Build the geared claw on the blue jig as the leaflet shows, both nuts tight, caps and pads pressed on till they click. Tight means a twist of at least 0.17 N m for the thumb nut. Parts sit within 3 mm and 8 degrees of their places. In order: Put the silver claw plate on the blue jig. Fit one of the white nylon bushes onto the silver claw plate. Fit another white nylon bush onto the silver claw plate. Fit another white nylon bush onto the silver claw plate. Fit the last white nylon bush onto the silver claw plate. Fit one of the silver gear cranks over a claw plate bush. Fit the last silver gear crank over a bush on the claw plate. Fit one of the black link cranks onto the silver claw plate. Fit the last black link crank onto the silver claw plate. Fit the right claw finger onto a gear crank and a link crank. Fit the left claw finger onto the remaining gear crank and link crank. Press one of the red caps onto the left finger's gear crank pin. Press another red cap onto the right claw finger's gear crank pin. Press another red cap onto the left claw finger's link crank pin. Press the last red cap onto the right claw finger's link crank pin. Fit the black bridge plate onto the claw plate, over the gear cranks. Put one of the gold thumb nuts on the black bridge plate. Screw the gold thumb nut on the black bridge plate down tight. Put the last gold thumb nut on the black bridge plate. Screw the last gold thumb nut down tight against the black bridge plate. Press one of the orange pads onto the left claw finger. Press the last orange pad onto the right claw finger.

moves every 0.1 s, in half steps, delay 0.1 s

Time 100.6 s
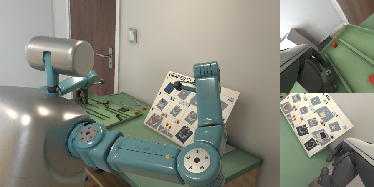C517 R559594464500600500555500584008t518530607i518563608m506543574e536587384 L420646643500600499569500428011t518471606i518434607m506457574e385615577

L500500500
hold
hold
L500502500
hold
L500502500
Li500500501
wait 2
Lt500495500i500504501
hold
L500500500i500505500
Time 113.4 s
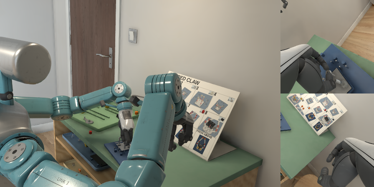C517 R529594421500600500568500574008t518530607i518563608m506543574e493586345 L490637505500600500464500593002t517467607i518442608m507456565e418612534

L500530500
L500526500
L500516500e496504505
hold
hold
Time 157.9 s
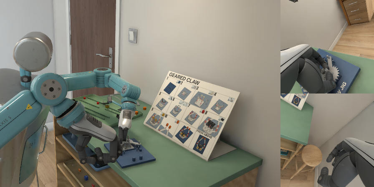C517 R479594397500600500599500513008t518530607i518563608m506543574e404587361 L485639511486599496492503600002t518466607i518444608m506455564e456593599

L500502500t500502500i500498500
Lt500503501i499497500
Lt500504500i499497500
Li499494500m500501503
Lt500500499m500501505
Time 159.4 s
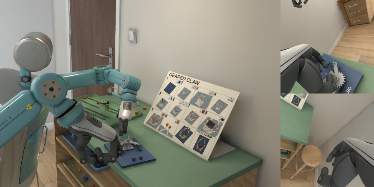C517 R479594397500600500599500513008t518530607i518563608m506543574e404587361 L485628511486599496492503600008t518470606i518436607m506456574e456589598

hold
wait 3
Lt500501501i499499502
Lt500506508i497491511
Lt501519517i497475517
Lt500531516i497467513
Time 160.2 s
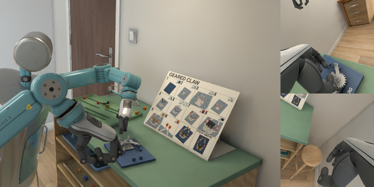C517 R479594397500600500599500513008t518530607i518563608m506543574e404587361 L485627511486599496492503600012t518471609i517433612m506456574e455587598

Lt498532509i500473505
Lt498523501
Lt497512499i501493499
Lt499506498
Lt499503499
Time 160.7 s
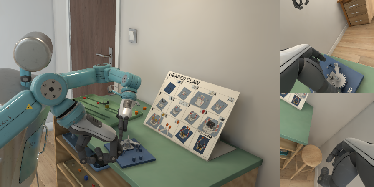C517 R479594397500600500599500513008t518530607i518563608m506543574e404587361 L485627511486599496492503600068t516510624i515397624m506456574e455587598

hold
L499498504t499494502i500503501
L499490518500498498500t500489502i500508502
L498482539500494498500t500485501i500511501
L495484563503490497500i500514501
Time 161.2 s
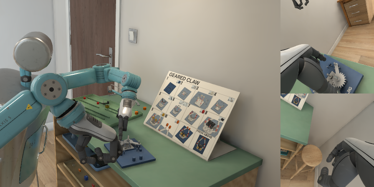C517 R479594396500600500599500513008t518530607i518563608m506543574e404587361 L485626513487599496492503600065t515507624i515398625m506456574e455587599

L494488583503488497500t500497500i500505500
L492492597503488497500t500490500i500512500m500500499
L493496603503488497500t500497500i500501500m500501500e433502561
L492500605503486495500t500492500i500507500m500500499e428502558
L492500605503486495500t500502500i500498500m500500501e425506553
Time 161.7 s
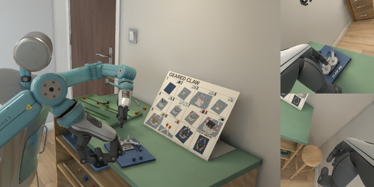C517 R479594397500600500599500513008t518530607i518563608m506543574e404587361 L483624534490599497482502598041t515492625i515415626m506457574e441587614

L492500607503486497500
L492500607505486497500
L492500605505486497500
L492502605503486495500
L492504605503486495500
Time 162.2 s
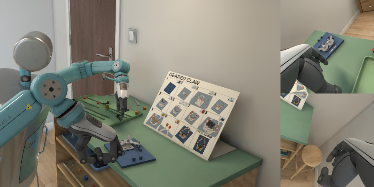C517 R479594397500600500599500513008t518530607i518563608m506543574e403586361 L481624562495600498469500595044t515494625i515413626m506457575e421590626

L493508603503486495500
L495514594503488497500
L495522577503490497500
L496528550502492499500
L498530526500494498500
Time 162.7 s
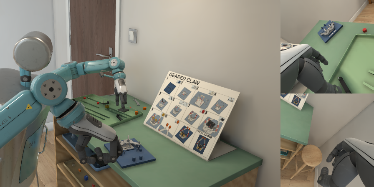C517 R479594397500600500599500513008t518530607i518563608m506543574e403586361 L480626586499600499459500591044t515494625i515413626m506457575e406593630

L500520508
hold
hold
L500502500
L498514500
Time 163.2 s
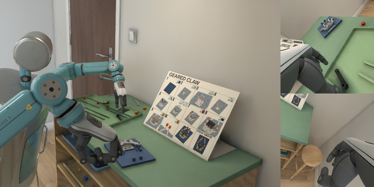C517 R479594397500600500599500513008t518530607i518563608m506543574e404586361 L479631591500600500456500590044t515494625i515413626m506457575e403594631

L497530497501500502500
L497538497
L499540498
L500532500
L500524500
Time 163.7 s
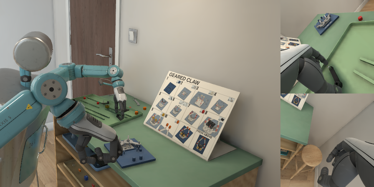C517 R479594397500600500599500513008t518530607i518563608m506543574e404586361 L479638590499600500456499590044t515494625i515413626m506457575e403595631

L500512500
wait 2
Li500501500
Lt500498500i500503500
hold
Li500503500
Lt500498500i500503500
Li500504500
hold
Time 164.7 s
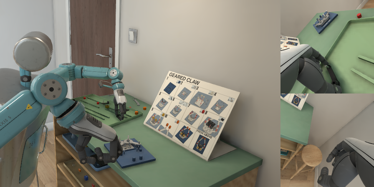C517 R479594397500600500599500513008t518530607i518563608m506543574e404586361 L479641590499600500456499590040t515492625i515417626m506457575e403595631

Lt500502500i500499500
Lt500499500i500503500m500500499
Lt501494499i501507499m500500497
Lt500495499i500506499
Lt500493499i500507499m500500497
Lt500490499i500509499m500500497
Li501510499m500500497
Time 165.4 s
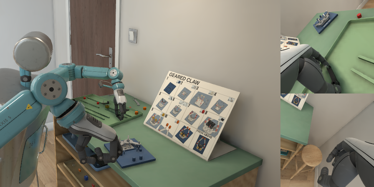C517 R479594397500600500599500513008t518530607i518563608m506543574e404586361 L479641590499600500456499590037t515490624i515420625m506456571e403595631

Lt500490500m500500497
Lm500500497
L500492500m500500497
L500480500
L500462500m500500497
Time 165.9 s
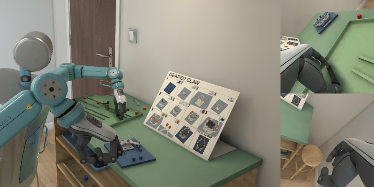C517 R479594397500600500599500513008t518530607i518563608m506543574e404586361 L479640590499600500456499590036t515490624i515420625m506456566e403595631

L500446500
L500440500
L500446500m500499498
L500462500
L500482500
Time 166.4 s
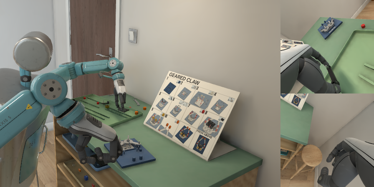C517 R479594397500600500599500513008t518530607i518563608m506543574e404586361 L479627591500600501456499590036t515490624i515420625m506456563e404594631

hold
hold
L504492483500496500500
L509484463500490500500
L515482440500484500500
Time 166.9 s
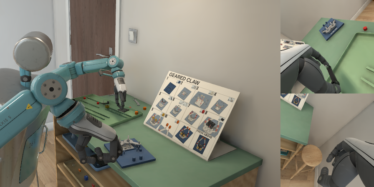C517 R479594397500600500599500513008t518530607i518563608m506543574e404586361 L479624588499600500454499589037t515490624i515420625m506455562e405593631

L520488422498480500500
L523494409499478498500
L525496401500478498500
L525498399500476500500
L524500397498474500500e566486475
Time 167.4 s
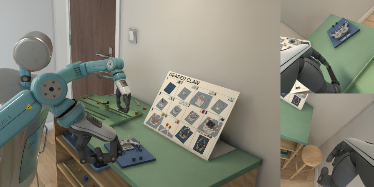C517 R479594397500600500599500513008t518530607i518563608m506543574e404586361 L485622566500600501439499579037t515490624i515420625m506455562e415592628

L524500397496474499500
L524498397498476500500
L526500397498476500500
L526500397499476498500
L525500399499474498500e582478430
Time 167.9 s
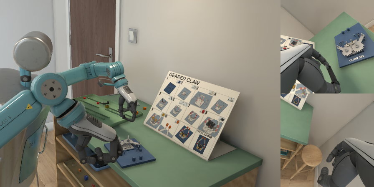C517 R479594397500600500599500513008t518530607i518563608m506543574e404586361 L492622539500600500422500563037t515490624i515421625m506455562e435589618

L525502399498474500500e577474423
L525504399498476500500
L523508401498476500500
L521516410498478500500
L519526426498480500500
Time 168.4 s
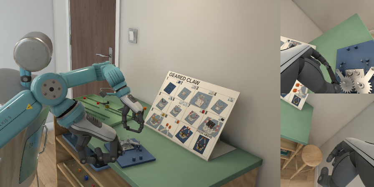C517 R479594397500600500599500513008t518530607i518563608m506543574e404587361 L498623513500600499410500544037t515490624i515421625m506455562e455584598

L511534457500486498500
L504536484500494498500
L500522498
L500508500
hold
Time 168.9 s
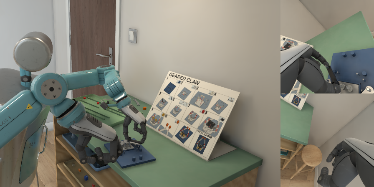C517 R479594397500600500599500513008t518530607i518563608m506543574e404587361 L500630505501600499407501537037t515490624i515421625m506455562e462586587

hold
Lt502490499
hold
L498500500505500497500
L496502499507500498500
L499504498
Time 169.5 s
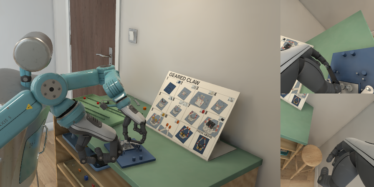C517 R479594397500600500599500513008t518530607i518563608m506543574e404587361 L500630505502600501407501537036t516489624i515420625m506455562e462586587

L500506500
L500510500t500491499e500498500
L500508500
L500504500
hold
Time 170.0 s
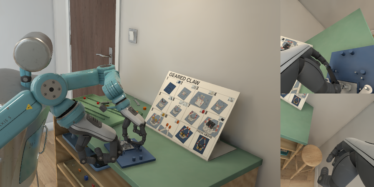C517 R479594397500600500599500513008t518530607i518563608m506543574e404587361 L500632505502600502407501537036t516489624i515421625m506455562e462586586

hold
L500504500500502500500
L500508500500504500500
L500512500
L500514500t499491500
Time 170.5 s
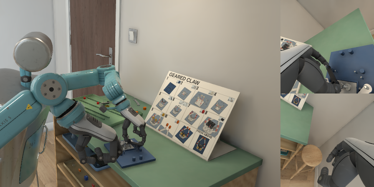C517 R479594397500600500599500513008t518530607i518563608m506543574e404587361 L500633505502600502408501539036t516489624i515420625m506455562e462586586

hold
hold
hold
L500504500
L500508500500498500500
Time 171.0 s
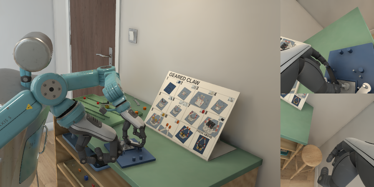C517 R479594397500600500599500513008t518530607i518563608m506543574e404587361 L500635505502600502408501539036t515489624i515421625m506455562e462587586

L500510500
L500510500
hold
hold
hold
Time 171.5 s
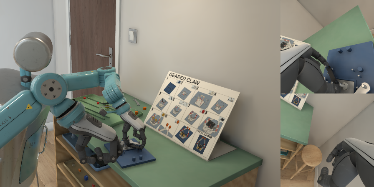C517 R479594397500600500599500513008t518530607i518563608m506543574e404587361 L500636505502600502408501538036t515490624i515421625m506455562e462588586

Lt500495500i500505500
Lt500499500i500500501
Lt500501500i500499500
L500500500t500502500i500499500
Lt500502500i500498500
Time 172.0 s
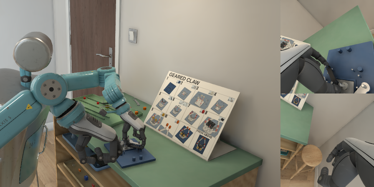C517 R479594397500600500599500513008t518530607i518563608m506543574e404587361 L500637505502600502408501538039t514491624i515419625m506455562e462588586

Lt500503500i500497500
Lt500503500i500496500
Lt500501500
L500490500i500498500m500501503
L500470500m500501506
L500454500i500499500m500500507
L500454500m500500506
L500466500m500500506
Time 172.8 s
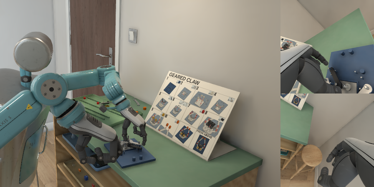C517 R479594397500600500599500513008t518530607i518563608m506543574e404587361 L500631505502600502408501538043t514493624i515414625m506456568e462586586

hold
hold
L500500500m500500501
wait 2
Lt500501500i500497500
Lt500507501i500490501
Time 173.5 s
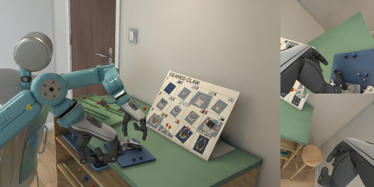C517 R479594397500600500599500513008t518530607i518563608m506543574e404587361 L500627505502600502408501538043t514494624i515414625m506456574e462584586

Lt500514500i500485499
Lt501516499i501485498
Lt501512498
hold
hold
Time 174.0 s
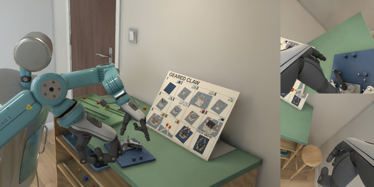C517 R479594397500600500599500513008t518530607i518563608m506543574e404587361 L500627505502600502408501538070t515511623i516395624m506456574e462584586

hold
L495492519t500497501i500507502e489492520
L489482543498502501500t500492502i500513502e477490544
L482482572495504503500t500489501i500515498e460496570
L475490591495506503500t500488501i500511495
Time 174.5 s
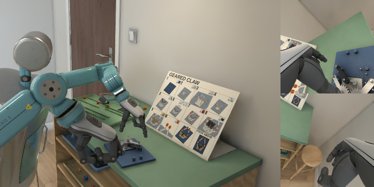C517 R479594397501600500599499513008t518530607i518563608m506543574e403586361 L498625511501600501408501539062t515507624i516405626m506456574e460582590

L472494604497506503500t500490498i500510488
L470496610497506505500t499491493i500511485
L470498612495506505500t500489486i501511488
L470500612495506505500t500490484i501510494
L470500612497506505500t501490488i501509498
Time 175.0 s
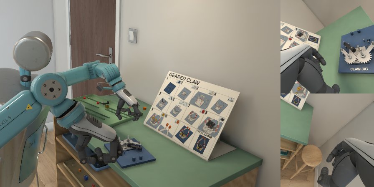C517 R479594397500600500599500513008t518530607i518563608m506543574e403586361 L490623538498600496410500544033t516489615i516424609m506456574e441587614

L470500612497506505500t501488494i500506499
L469502614497506505500t501489498i500505500
L469500614495504505500t501494500i500501500
L469500614495506505500t500498499i501505498m500500499
L470500612497506503500t499504500i500502500m500500501
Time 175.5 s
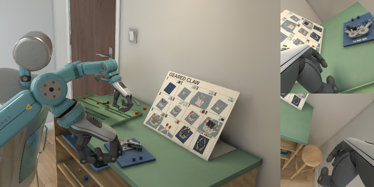C517 R479594397500600500599500513008t518530607i518563608m506543574e403586361 L482623568494599492412499548015t517475607i517432608m506456574e413592629

L470500612497506503500t500499500
L470500612497506505500t501497500m500500501
L469500614495506505500e445510505
L469502614495506503500t500494498i501507497m500500499e458512502
L470502612495506503500t501488495i503513494m500500497e469510498
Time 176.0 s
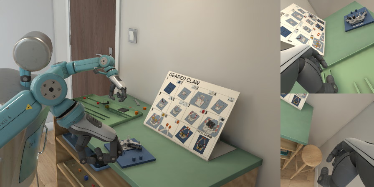C517 R479595397500600500599500513008t518530607i518563608m506543574e403586361 L474623597491599487415499553012t517473606i517434608m506457575e393594632

L470500612497506505500t500500501i500499500m500499500e482504499
L470502612497506505500t500503502m500500501
L469502614497506503500
L470508612497506503500
L471518608497506503500
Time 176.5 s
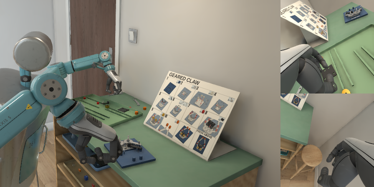C517 R479594397500600500599500513008t518530607i518563608m506543574e403586361 L465624627488598483418500557010t517471606i518435607m506457574e388595631

L476532597497506505500
L480544578497506503500
L488550548499504504500
L495546521
L500528506
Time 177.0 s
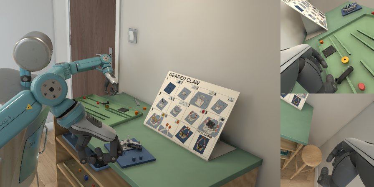C517 R479594397500600500599500513008t518530607i518563608m506543574e404586361 L460633646484597480421500561011t517471606i518435607m506457574e394595632

hold
L500502500
hold
hold
L496504493501496502500
L491508487503492505500
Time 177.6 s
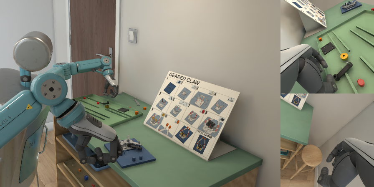C517 R479594397500600500599500513008t518530607i518563608m506543574e404586361 L460636647484597481420499561011t517471606i518435607m506457574e395595632

L487512486502488507500
L485518486502488507500
L488528489503492505500
L494534492503494503500
L497530495
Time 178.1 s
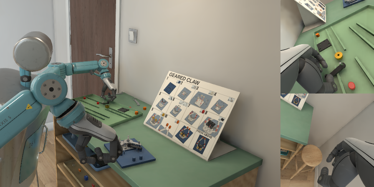C517 R479594397500600500599500513008t518530607i518563608m506543574e404586361 L457641643480596482416493554011t517471606i518435607m506457574e388595631

L499524498e496508501
hold
hold
L500500500
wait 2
Lt500495500i500504501
hold
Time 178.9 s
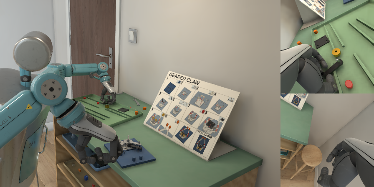C517 R479594397500600500599500513008t518530607i518563608m506543574e403586361 L456645643480596482415493553010t517471606i518435607m506457574e386596631

Li500505500
Li501506500
Lt500499500
Lt500499500i501505500
Lt500498500i500501500
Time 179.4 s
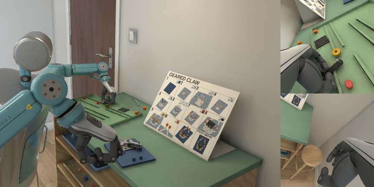C517 R479594397500600500599500513008t518530607i518563608m506543574e403586361 L456645643480596482415493553002t517466607i519442608m506457574e386596631

Lt500500499i500502499
Lt501498498i501504497m500500497
hold
Lt501497498i501504498m500500497
Lt500496498i500505498m500500497
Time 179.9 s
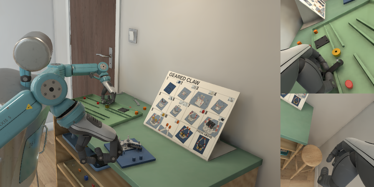C517 R479594397500600500599500513008t518530607i518563608m506543574e403586361 L456645643480596482415493553001t518466606i519443608m506457572e386596631

Lm500500497
Lt500496498m500500497
Li501506497m500500497
L500498500
L500488500m500500497
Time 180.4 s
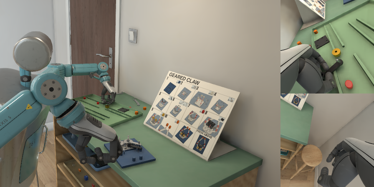C517 R479594397500600500599500513008t518530607i518563608m506543574e403586361 L456645643480596482415493553001t518466606i518443608m506457567e386596631

L500472500
L500454500
L500444500m500499498
L500444500
L500454500
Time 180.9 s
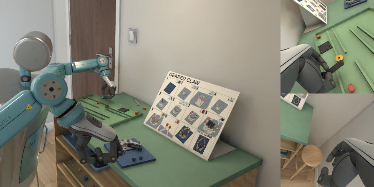C517 R479594397500600500599500513008t518530607i518563608m506543574e403586361 L456635643481596482415493553001t518466606i518443608m506456564e387595631

L500474500
L502490500
hold
L500500500
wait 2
L504492483
